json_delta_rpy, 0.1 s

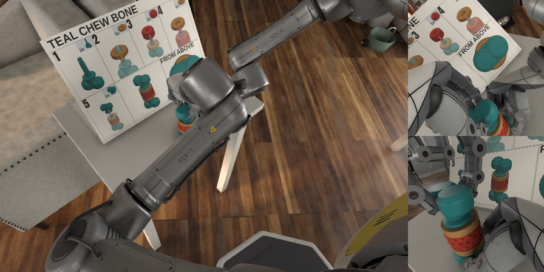R 570 79 19, -35 66 -67, 88 47 0, 12, tips 15 30 134, 17 68 135, 7 48 67, -11 46 60. L 568 81 123, 0 1 -100, -99 10 0, 25, tips 15 -29 133, 25 -71 135, 7 -70 134, -11 -44 69. Base. Camera 179 313 691, 43 -33 -84, -53 -84 6

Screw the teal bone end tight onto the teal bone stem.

{"right": {"grip": 0.00}, "left": {"rotation": {"roll": -0.3, "pitch": 0.2, "yaw": -10.3}, "grip": 0.10, "index": {"index_x": -0.1, "index_y": 1.3, "index_z": -0.2}, "ring": {"ring_x": 0.0, "ring_y": 0.0, "ring_z": -1.0}}}
